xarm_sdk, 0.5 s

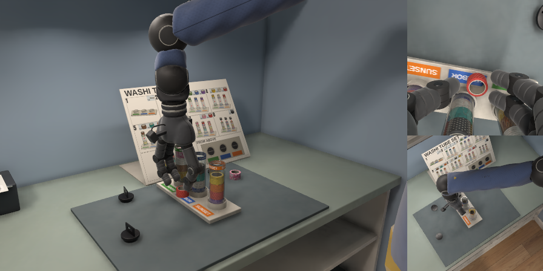R 831 -29 73, 4 -7 -100, 96 28 2, 39, tips 0 -32 177, 15 30 178, -15 30 178. Base. Camera 80 304 442, 84 -45 -29, -47 -88 1
arm.set_servo_cartesian([831.0, -28.6, 72.5, 179.0, 4.7, 106.3])
arm.set_gripper_position(218)
arm.move_thumb(0.0, -31.6, 176.7)
arm.move_index(15.2, 29.8, 178.5)
arm.move_middle(-15.2, 30.1, 178.2)
base.move(0.0, 0.0, 0.0)

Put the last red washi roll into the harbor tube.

arm.set_servo_cartesian([832.2, -29.9, 70.6, 179.0, 4.7, 106.3])
arm.move_thumb(0.0, -31.9, 176.8)
arm.move_index(15.2, 29.9, 178.4)
arm.move_middle(-15.2, 30.1, 178.4)
